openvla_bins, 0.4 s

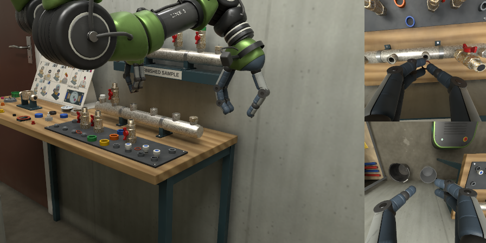R 128 -30 773, -4 96 27, -84 -18 51, 37, tips 0 -28 146, 12 27 147, -12 27 147. L -177 -122 1252, -3 96 28, -69 -22 69, 1, tips 0 11 145, 12 -7 147, -12 -6 146. Base. Camera 375, 3 -96 -28

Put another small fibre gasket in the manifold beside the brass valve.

128 128 128 128 128 128 75 128 128 128 128 128 128 128 128 128 128 154 136 128 128 128 0 128 128 128 128 128 128 128 128 128 128 128 128
